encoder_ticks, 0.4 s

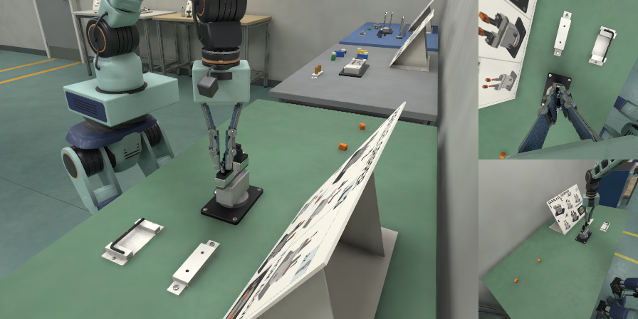R joints -2 35 -25 91 16 58 22, 540 -148 138, -1 0 -100, -77 -64 1, 9. Torso joints 386. Base. Camera 919 -599 455, -53 70 -48, 80 60 0
2027,2448,1762,3082,2232,2712,2299,9,386,0,0,2048

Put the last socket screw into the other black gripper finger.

2029,2456,1765,3087,2236,2699,2296,6,386,0,0,2048
